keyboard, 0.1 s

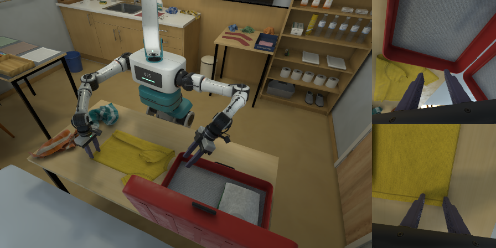R -502 943 741, -1 100 0, -40 0 -92, 44. L 29 775 575, -52 84 -16, 17 -8 -98, 50. Base. Camera 968, 2 69 73, 100 -3 0

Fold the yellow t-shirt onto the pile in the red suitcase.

L> a6 f9 w1 i1 e1 j2
